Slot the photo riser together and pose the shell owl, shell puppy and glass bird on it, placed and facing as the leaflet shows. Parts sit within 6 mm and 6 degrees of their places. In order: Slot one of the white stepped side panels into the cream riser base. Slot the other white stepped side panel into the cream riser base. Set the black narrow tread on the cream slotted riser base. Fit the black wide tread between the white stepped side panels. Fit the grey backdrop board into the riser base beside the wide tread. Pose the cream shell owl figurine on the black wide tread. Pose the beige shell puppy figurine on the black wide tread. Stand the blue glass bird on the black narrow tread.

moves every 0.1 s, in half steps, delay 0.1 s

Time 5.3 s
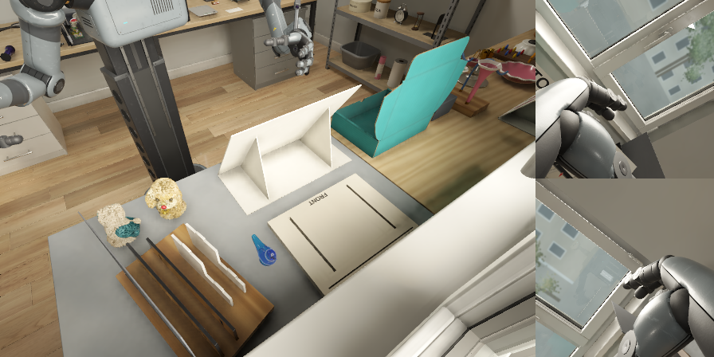C547 R378583340600496505505498400096t517487622i529606624m506607625r482607621e327603451 L510578440431488429429491570096t517513622i529394624m506393625r482393621e491566570

hold
R500494500 L500494500
R500480500e500482500 L500480500e500482500
R500464500e500464500 L500464500e500464500
R500454500e500456500 L499454502e500454500
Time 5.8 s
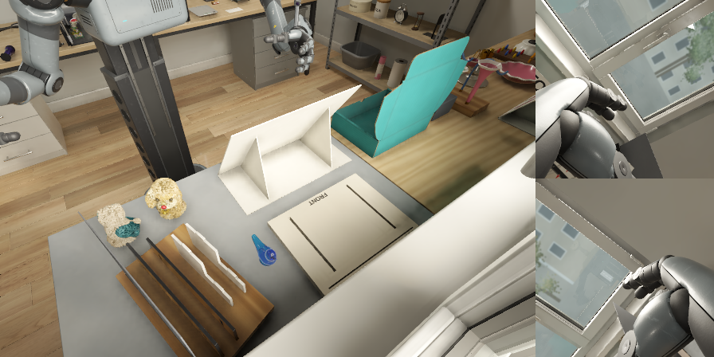C547 R378579340600496505505498400096t517487622i529606624m506607625r482607621e327599451 L510573440431488429429491570096t517513622i529394624m506393625r482393621e491562570

R500450500e498456499 L499450502e501454503
R500454500e498458499 L500454500e500456500
R500464500e502460501 L500466500e501462498
R500480500e505468503 L500480500e499472497
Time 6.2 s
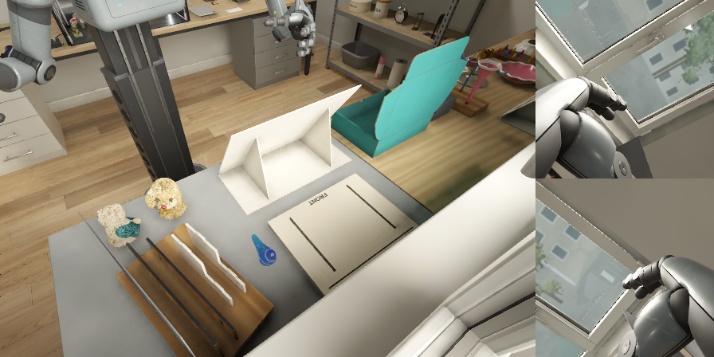C547 R378570340600496505505498400096t517487622i529606624m506607625r482607621e326592451 L510564440431488429429491570096t517513622i529394624m506393625r482393621e491554571

hold
hold
hold
hold
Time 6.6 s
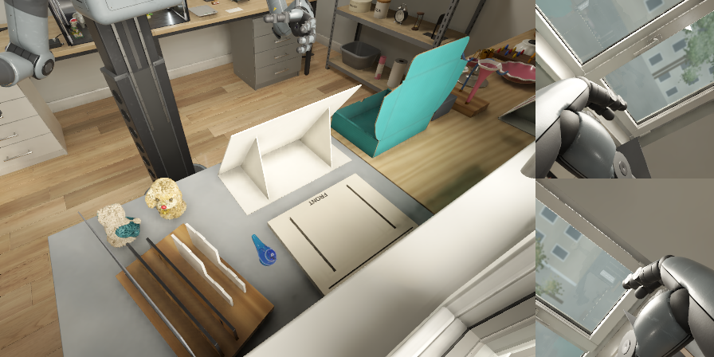C547 R378569340600496505505498400096t517487622i529606624m506607625r482607621e327588451 L510563440431488429429491570096t517513622i529394624m506393625r482393621e491551570

L500498500
R499488502t500505501i499495501m500495500r500495500 L504498500502498496500
R500468500t500511502i499489501m500489500r501489500 L514498499504496493500
R515458497498498504500i499489501m500488500r501488500 L523502499507494488500
R542462493492496510500t500512500i499488500m500488500r501489500 L531504497510492482500
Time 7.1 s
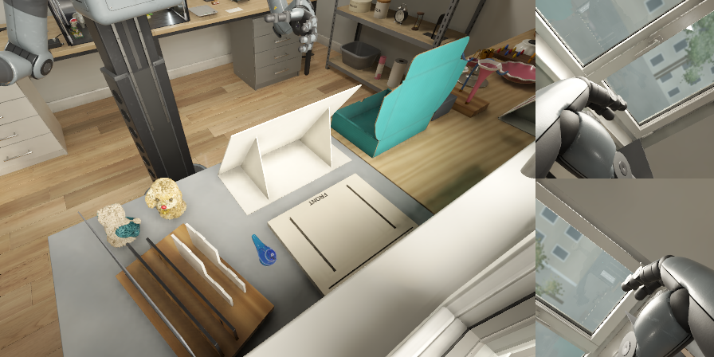C547 R378565340600496505505498400092t517492623i528600625m506602625r483601621e326587451 L512563440432491428428492569096t517513622i529394624m506393625r482393621e491550570

R570474488488494514500t500511500i499488500m500488500r501488500 L537506495511490479500
R589492483483494518500t500510500i499489500m500488500r501488500 L544510494515488476500
R600506484481494522500t500512500i499489500m500488500r501488500 L546510495516488475500
R602516489480492523500t500512500i499489500m500488500r501488500 L545508497515486472500
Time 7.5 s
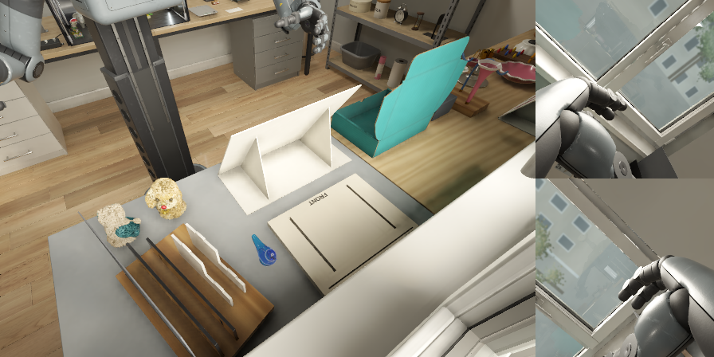C547 R391560338599507509510490401063t517506624i527585625m506586625r484586621e324586442 L520565439437508423422497563096t517513622i529394624m506393625r482393621e493547569

R599524497480494523500t500510500i499488500m500488500r501488500 L541504500515486472500
R596532507478496524500t500509500i499488500m500488500r501488500 L538502502514484474500
R592540519478498524500t500509500i499494500m500489500r501490500 L536500506514484474500
R588546527478500524500t500510500i499494500m500495500r500494500 L533500507514484474500
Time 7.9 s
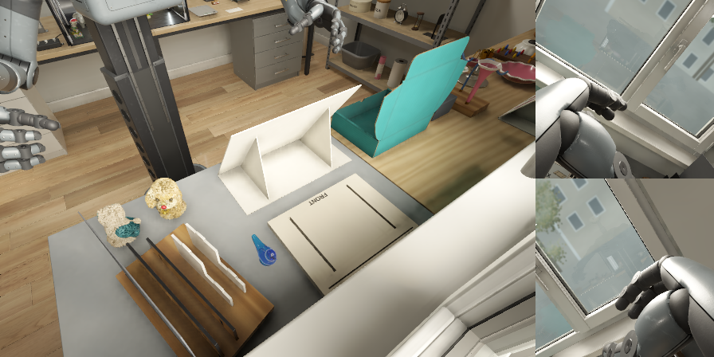C547 R413566336596526512518478404036t517519624i526571625m506571625r485571621e327587433 L529567438449529419417508555096t517513622i529394623m506393625r482393621e495544569

R582550533478500524500t500502499i500496499r500497500 L530496507514482474500
R576554539478500524500t501515496i499487497m500495498 L528494511515482476500
R573556542479502522500t500503500i500499500m500498500r500499500 L525494513515484476500
R567554541479502522500t501511498i500495499m500497499 L521494512514484478500
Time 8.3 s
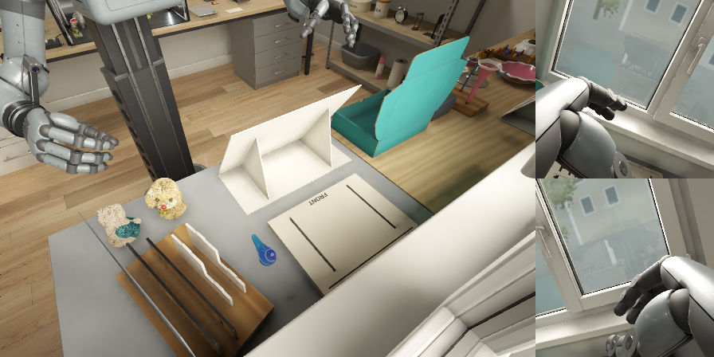C547 R431578343589545506523466409019t517528623i525562624m506565624r486565621e334591434 L537567440467546418413519545096t517513622i529394623m506393625r482393621e494543570

R561550538481502522500t499495502i500505502m500501501 L519494511513484480500
R555544532485502519500t499497501i500503501e538514523 L516494509511486481500
R546538528487502516500e519506511 L514496508509490484500
R538534523488500514500e511504506 L513496505508492489500
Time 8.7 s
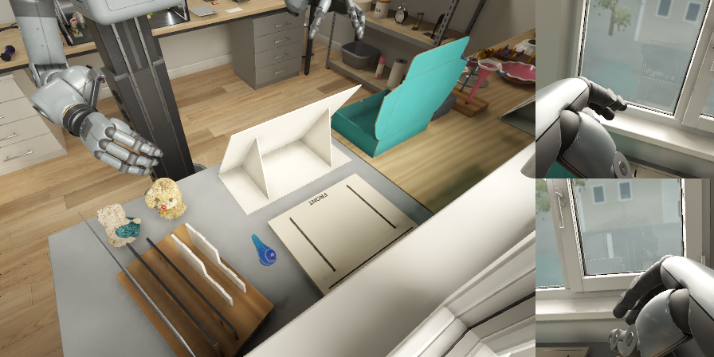C547 R445590351581559498528458414016t517531623i525563625m506564624r486564621e345595440 L542566442485558420412529537096t517513622i529394623m506393625r482393621e493542572

R525524516492500510500e510502503 L508496502507494492500
R510510508e504502502 L502498501503496495500
hold
hold
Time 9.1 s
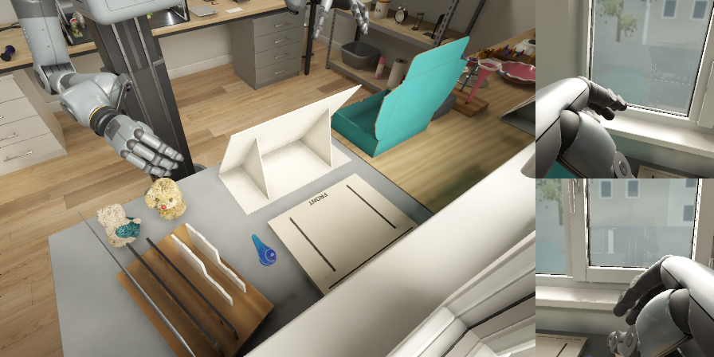C547 R451595354576564494531455416017t517530624i525564625m506564625r486564621e347596441 L544566443493562422413534535096t517513622i529394623m506393625r482393621e494541572

hold
hold
hold
B506500498
B518500496
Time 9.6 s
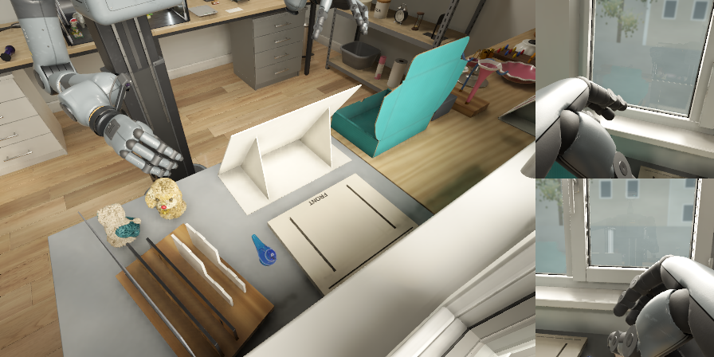C547 R451595354576564494531455416017t517530624i525564625m506564625r486564621e347596441 L544566443493562422413534535096t517513622i529394623m506393625r482393621e494541572

B530500492
B541500489
B550499487
B558499485
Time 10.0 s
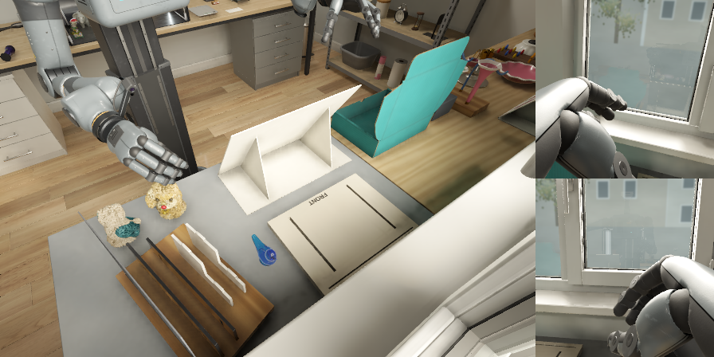C547 R458594343576564492529455415017t517530624i525564625m506564625r486564621e358596430 L553565430492562422413534536096t517513622i529394623m506393625r482393621e509541557

B562499485
B563499486
B562499486
B559499486
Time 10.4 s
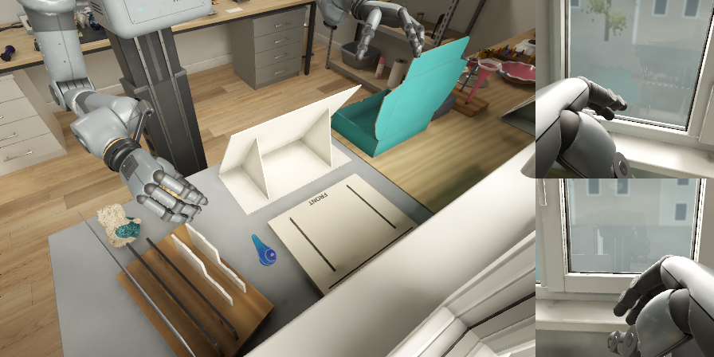C547 R469595324576564489525455414017t517530624i525564625m506564625r486564621e371596417 L568566406488562423415534540096t517513622i529394623m506393625r482393621e526541538

B554499488
B545499490
B535500492
R496496505498500499500 B524500495
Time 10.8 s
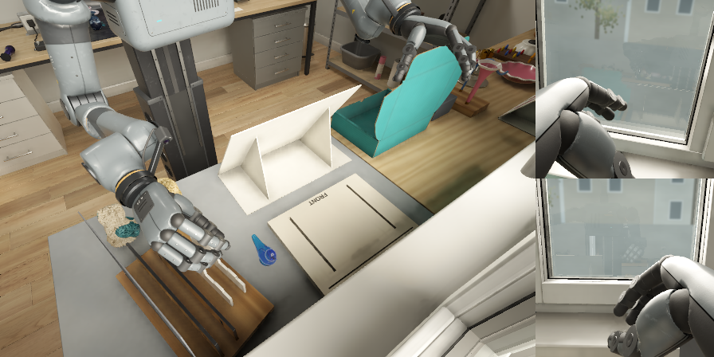C547 R481595302575564486522456413017t517530624i525564625m506564625r486564621e387596400 L583566380485562423417534544096t517513622i529394623m506393625r482393621e548541513

B512500497
hold
hold
hold
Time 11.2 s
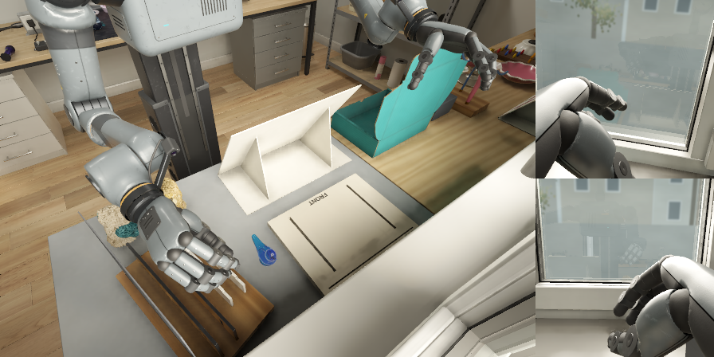C547 R483595299575564485521455413017t517530624i525564625m506564625r486564621e389596398 L585566377484562423417534544096t517513622i529394623m506393625r482393621e550541511

hold
hold
hold
hold
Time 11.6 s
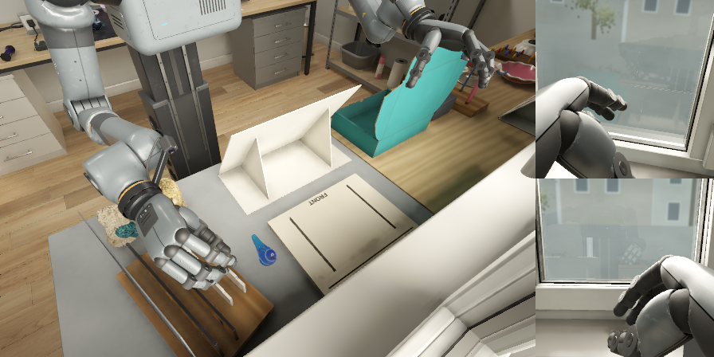C547 R482595299575564485521455413017t517530624i525564625m506564625r486564621e389596398 L585566377484562423417534544096t517513622i529394623m506393625r482393621e550541511

hold
E500504
E502521
E505543
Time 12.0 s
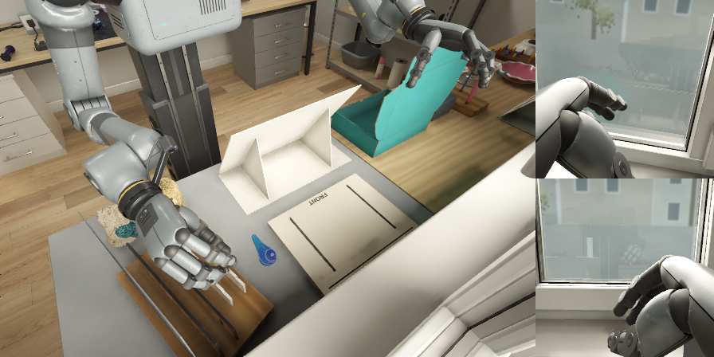C547 R482595299575564485521455413017t517530624i525564625m506564625r486564621e389596398 L585565377484562423417534544096t517513622i529394623m506393625r482393621e550541511

E507556
E506548
hold
hold
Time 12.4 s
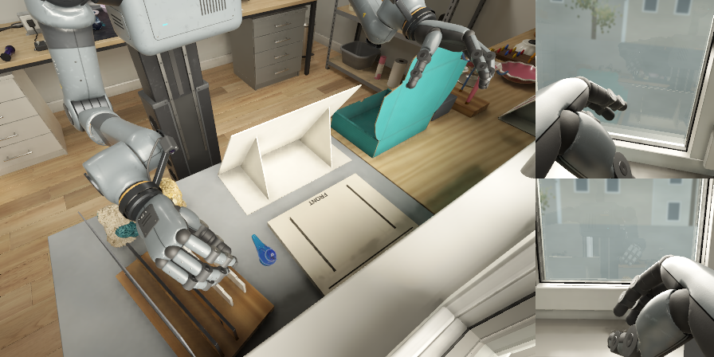C547 R482595299575564485521455413017t517530624i525564625m506564625r486564621e389596398 L585566377484562423417534544096t517513622i529394623m506393625r482393621e550541511

hold
hold
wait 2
L500498500
R504496500495498502500 L507486505500496496500
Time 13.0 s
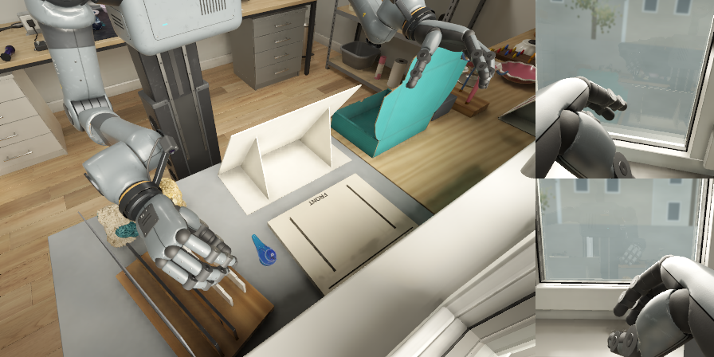C547 R482595299575564485521455413017t517530624i525564625m506564625r486564621e389596398 L585566377484562423417534544096t517513622i529394623m506393625r482393621e550541511

R510494502490496502500 L514474508501492492500
R515490505485492504500 L519474512500486489500
R520488504481490505500 L520486513500482491500
R524488506476488505500 L503516503501486503500
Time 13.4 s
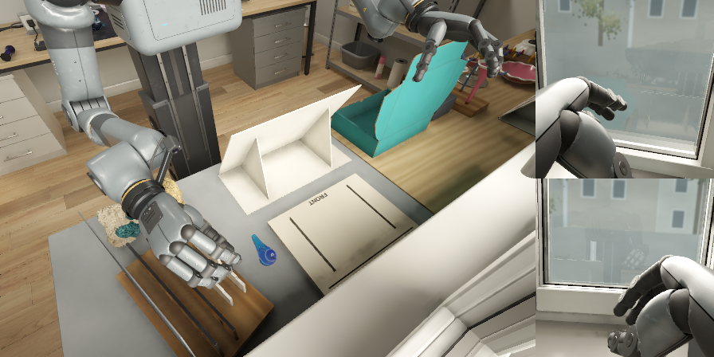C547 R485593300574565482526448419017t517530624i525564625m506564625r486564621e388596395 L589561379494563423416539538096t517513622i529394623m506393625r482393621e549541512

R525488509473486506500 L486540492502494516500
R527488512471486507500 L480544487502500520500
R527486514469484506500 L481538489503502519500
R527488518472484505500 L487522494
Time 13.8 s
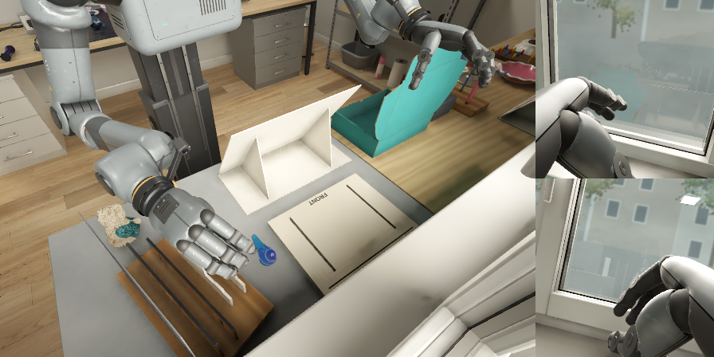C547 R490591301573564477535436432017t517530624i525564625m506564625r486564621e385595391 L587568378492563423411531535096t517513622i529394623m506393625r482393621e549544510

R524490519472484505500
R523492521469482506500
R523494521469482506500
R523496523472482505500
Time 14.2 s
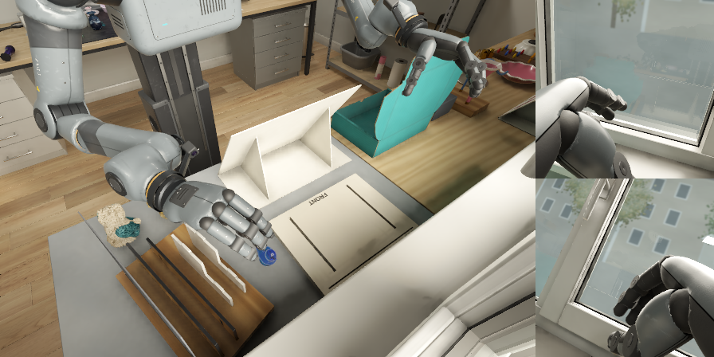C547 R495588305573562472546424453017t517530624i525564625m506564625r486564621e380592384 L585570377489564424410527535096t517513622i529394623m506393625r482393621e549544510

R520496524472480505500
R519498526472480505500
R518500528472480503500
R516502529472480503500
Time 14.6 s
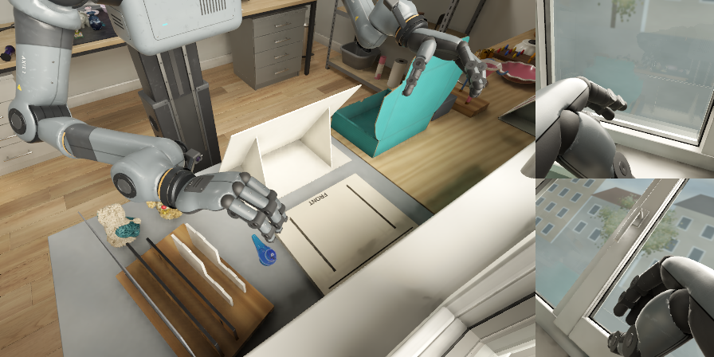C547 R500587310575559469554419478017t517530624i525564625m506564625r486564621e376587375 L585570377489564424410527535096t517513622i529394623m506393625r482393621e550544510

R516502529472480503500
R514504528472478503500
R511504529472478503500
R509506530472478503500
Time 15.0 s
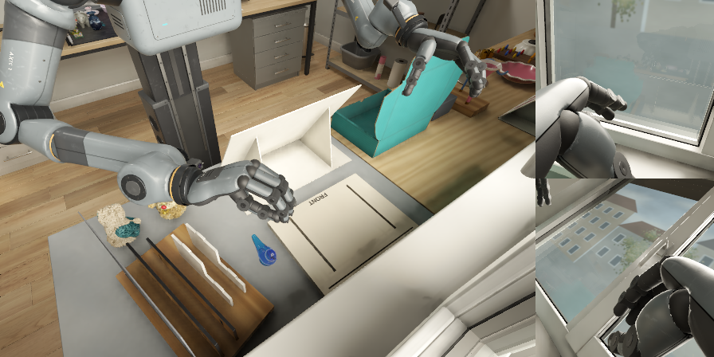C547 R504588317578553468558419508017t517530624i525564625m506564625r486564621e372580364 L585570377489564424410527535096t517513622i529394623m506393625r482393621e549544510

R509508530472478503500
R507508529472478503500
R505508528472476503500
R503510528473476501500
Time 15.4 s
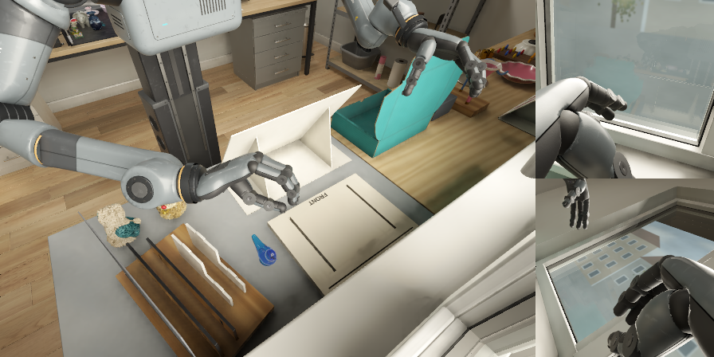C547 R506589323582550470557424531017t517530624i525564625m506564625r486564621e371575358 L585570377489564424410527535096t517513622i529394623m506393625r482393621e550544510

R500512524475476502500
R500510526475476502500
R498510525475474502500
R499512523474474504500
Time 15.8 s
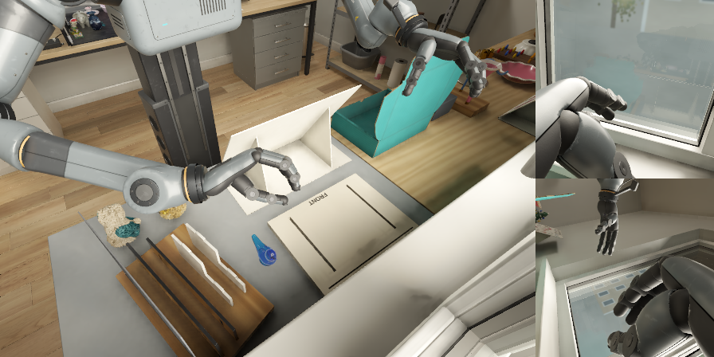C547 R507591329586546475551434555017t517530624i525564625m506564625r486564621e371568350 L585570377489564424410527535096t517513622i529394623m506393625r482393621e550544510

R497512521474474504500
R496512520475474502500
R494512519475474502500
R493512516477474503500
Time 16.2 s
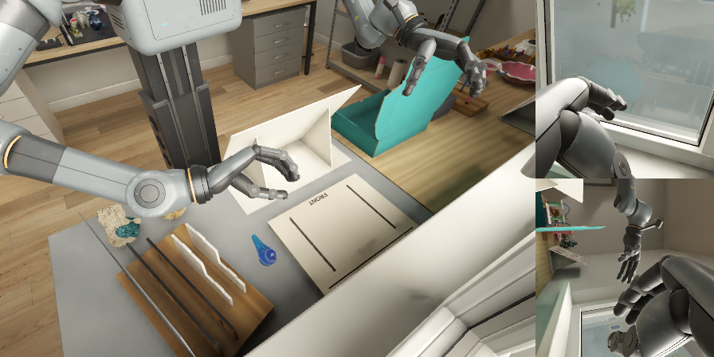C547 R506594334589544484539448576017t517530624i525564625m506564625r486564621e374561343 L585570377489564424410527535096t517513622i529394623m506393625r482393621e550544510

R493512516477474503500
R494512515477474503500
R494512513477474503500
R493512510475474502500
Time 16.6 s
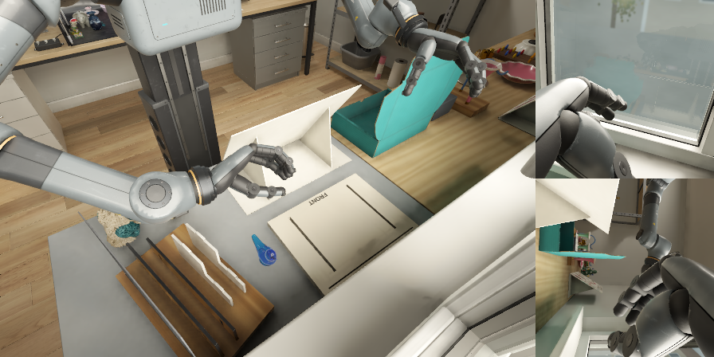C547 R505597338590543494522467592017t517530624i525564625m506564625r486564621e378555337 L585570377489564424410527535096t517513622i529394623m506393625r482393621e550544510

R492512509475474502500
R492512509476472505500
R492512508478472506500
R493510506479474504500
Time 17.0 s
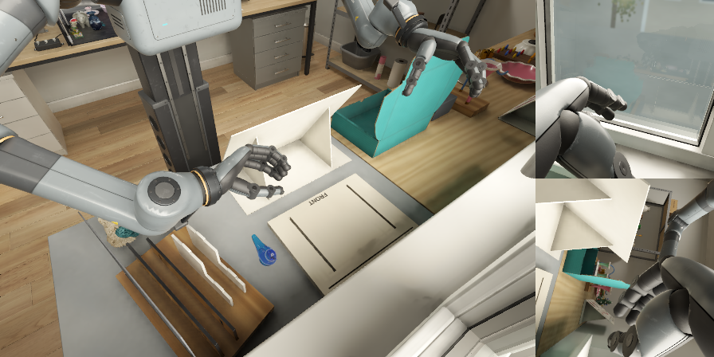C547 R503600341589545503506483598017t517530624i525564625m506564625r486564621e381551334 L585570377489564424410527535096t517513622i529394623m506393625r482393621e550544510

R494512504477474503500
R492512503476472505500
R492512503478472506500
R493512501478472506500
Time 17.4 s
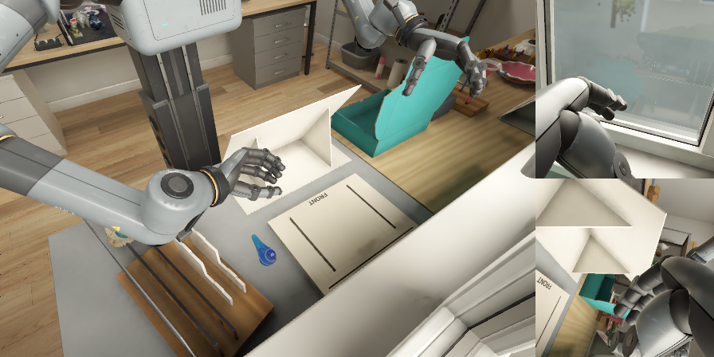C547 R502602342586549512486500599017t517530624i525564625m506564625r486564621e386548330 L585570377489564424410527535096t517513622i529394623m506393625r482393621e550544510

R495512502478472506500
R493512501479474504500
R493512501479472504500
R491512500478472506500
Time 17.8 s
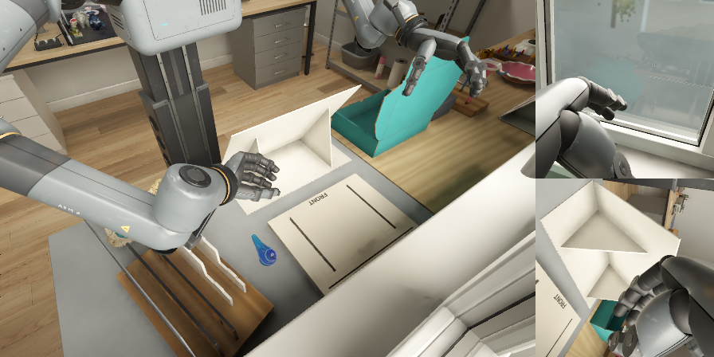C547 R500605343581555521466516593017t517530624i525564625m506564625r486564621e392545327 L585570377489564424410527535096t517513622i529394623m506393625r482393621e549544510

R492512499480472506500
R492514499480472506500
R490512498480472506500
R490512498480472506500
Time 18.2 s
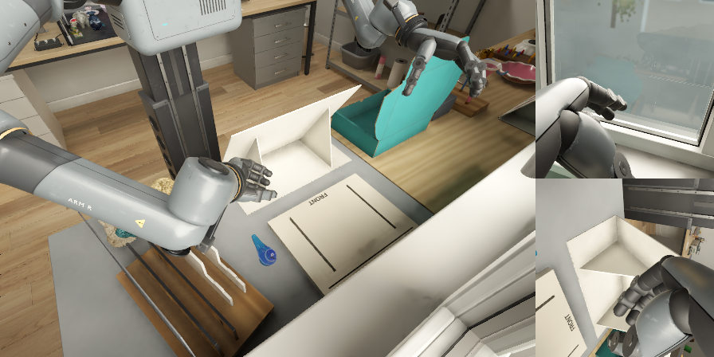C547 R498609343573562528446528579017t517530624i525564625m506564625r486564621e398542325 L585570377489564424410527535096t517513622i529394623m506393625r482393621e550544510

R490514498482470507500
R488514497482470507500
R488514497482470507500e527480494
R486514496483470508500
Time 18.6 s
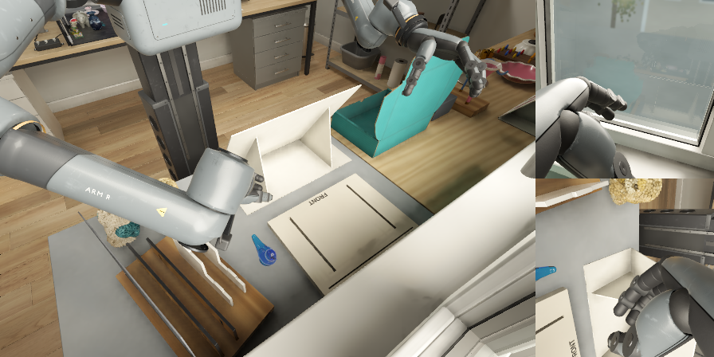C547 R495612342563570534428535561017t517530624i525564625m506564625r486564621e404539324 L585570377489564424410527535096t517513622i529394623m506393625r482393621e550544510

R485512495483470508500
R484512497483470508500
R484512497485470509500
R483514495487470510500
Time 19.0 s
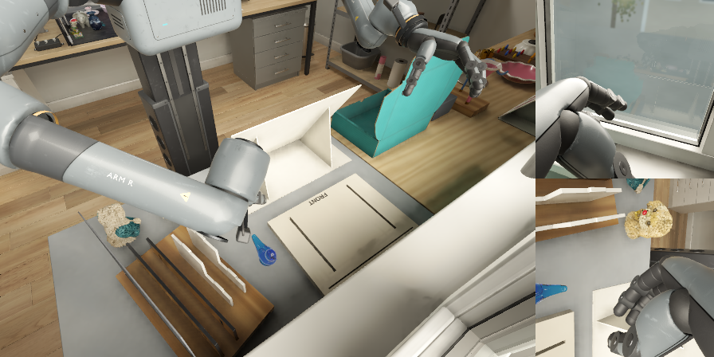C547 R491616342548579538414536535017t517530624i525564625m506564625r486564621e411536323 L585570377489564424410527535096t517513622i529394623m506393625r482393621e550544510

R483514495487470510500
R484512493487470510500
R483512495486470511500
R481510494488470512500
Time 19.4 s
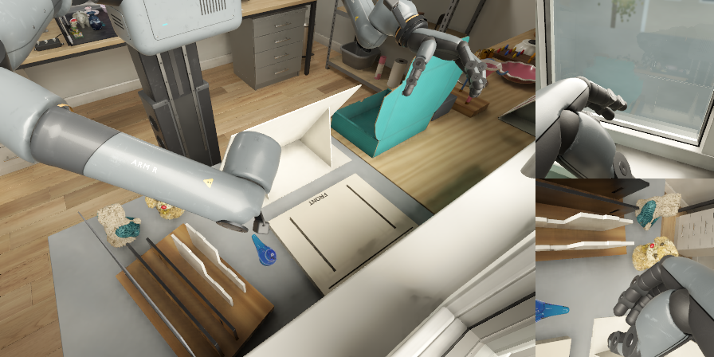C547 R487618341535585539407533514017t517530624i525564625m506564625r486564621e415535323 L585570377489564424410527535096t517513622i529394623m506393625r482393621e550544510

R479510493490470513500
R480510491491470511500
R480510491490470513500
R479508493492470514500
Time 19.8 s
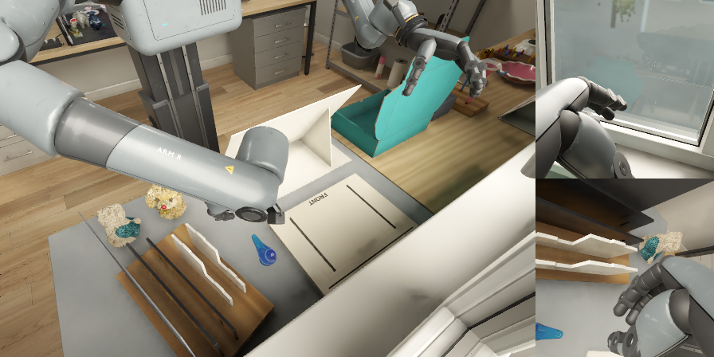C547 R481621339516591538404523486017t517530624i525564625m506564625r486564621e422533323 L585570377489564424410527535096t517513622i529394623m506393625r482393621e550544510

R479508493492470514500
R480506491492470514500
R481504489494470515500
R481504489493472516500
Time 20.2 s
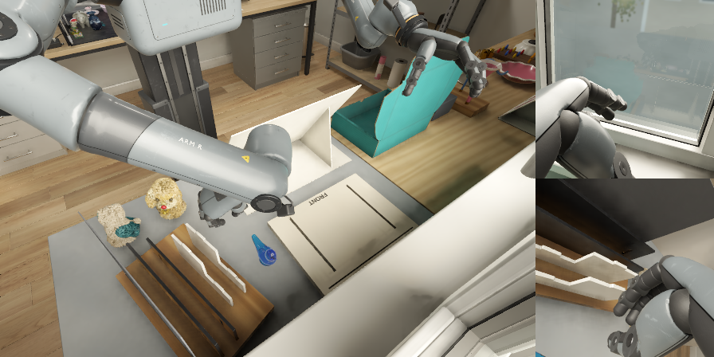C547 R477623337500594535407513466017t517530624i525564625m506564625r486564621e425532324 L585570377489564424410527535096t517513622i529394623m506393625r482393621e550544510

R481504489493474516500
R481502489493474516500
R482500490494474515500
R483500488495476515500
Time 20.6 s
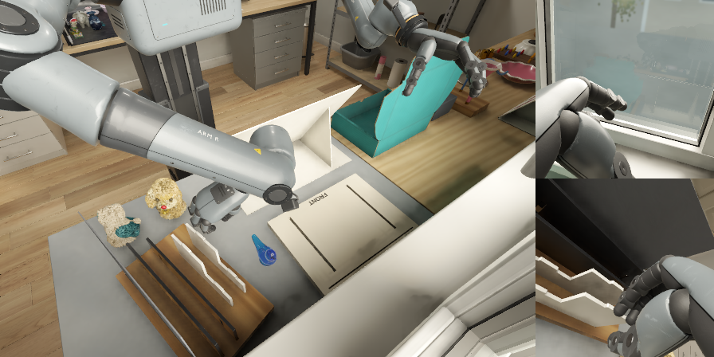C547 R472624334482594528415500447017t517530624i525564625m506564625r486564621e430531325 L585570377489564424410527535096t517513622i529394623m506393625r482393621e550544510

R485500489495478515500
R489498491494480513500
R490496493495484511500
R495498498499492508500
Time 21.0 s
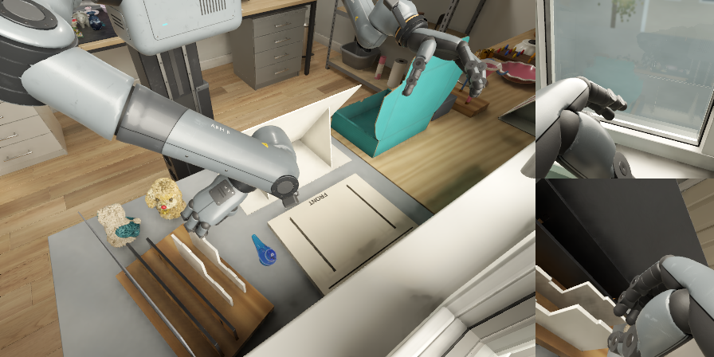C547 R468624332467592521426489434017t517530624i525564625m506564625r486564621e434530326 L585570377489564424410527535096t517513622i529394623m506393625r482393621e550544510

R498500499
R498500499500500500500
hold
hold
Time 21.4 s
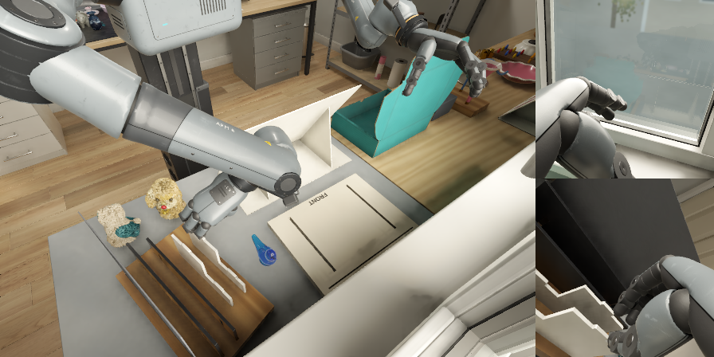C547 R467623331463591519429486431017t517530624i525564625m506564625r486564621e435530326 L585570377489564424410527535096t517513622i529394623m506393625r482393621e550544510

R497508497498496504500
R495518496498492505500
R497526497498492505500
R497528497498494504500
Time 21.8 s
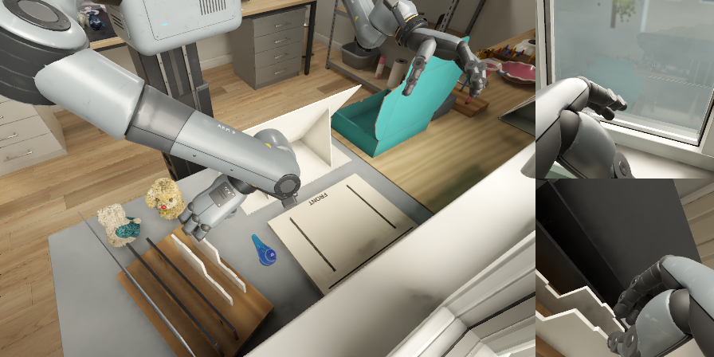C547 R467626331460590516432483428017t517530624i525564625m506564625r486564621e437532327 L585570377489564424410527535096t517513622i529394623m506393625r482393621e550544510

R496520498
hold
R500500500
hold
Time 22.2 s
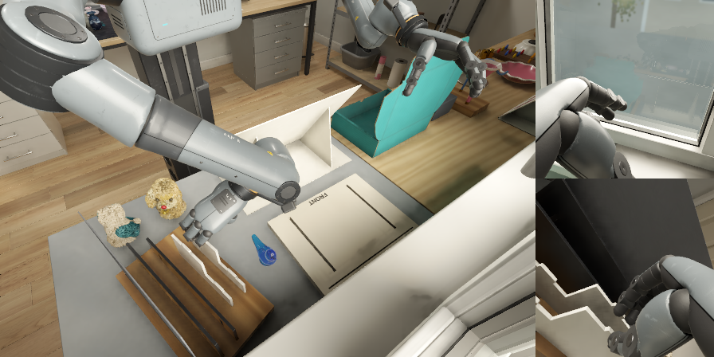C547 R466629330459590515434482427017t517530624i525564625m506564625r486564621e438534328 L585570377489564424410527535096t517513622i529394623m506393625r482393621e550544510

R503502499
R508516492500498500500
R514530489
R510540491
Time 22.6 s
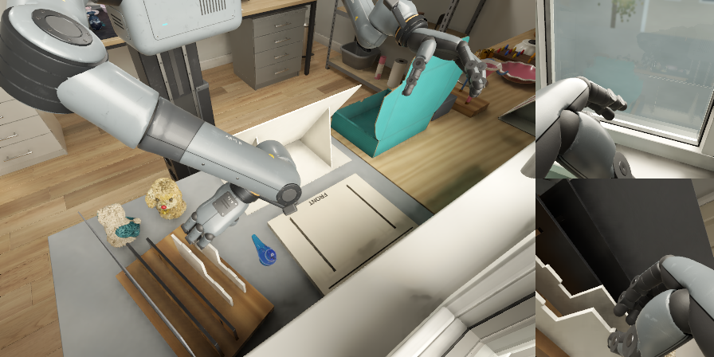C547 R468633329459590515434482427017t517530624i525564625m506564625r486564621e439536329 L585570377489564424410527535096t517513622i529394623m506393625r482393621e550544510

R504542495
R500536500499498497500
R499526502
R500514500
